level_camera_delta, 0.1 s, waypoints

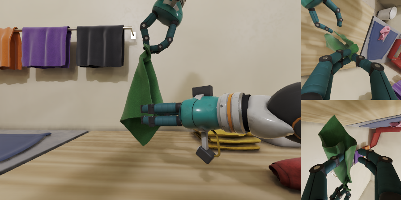R 10 31 306, -72 7 69, -69 1 -72, 34, tips 0 -26 146, 12 25 146, -12 25 146. L -1 -151 369, -46 89 -4, -88 -46 -15, 0, tips 0 9 145, 12 -7 145, -12 -7 145. Base. Head 6 0. Camera 956, 0 0 100, 100 0 0

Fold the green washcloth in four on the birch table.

R501499500501499501499t500500500i500500500m500500500 L502500500500500500500t500488494i500508497m500508497 B475500500 E500502
